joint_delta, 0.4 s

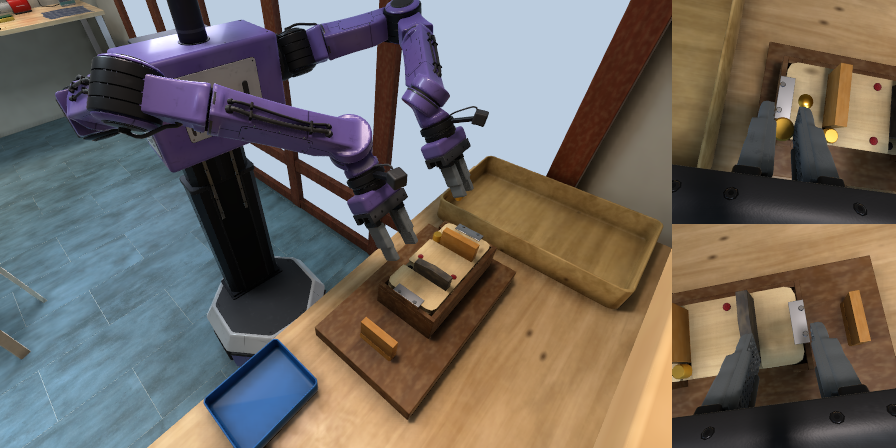R joints 115 -4 57 74 70 60 60, 631 82 1028, 61 7 -79, 12 -99 1, 46. L joints 117 62 59 109 49 69 43, 602 302 1030, 59 7 -81, 12 -99 0, 19. Torso joints 781. Camera 902 -265 1505, -57 43 -70, 62 78 -3

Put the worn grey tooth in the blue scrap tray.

R470414517402516530476500 L508526494498507495472481
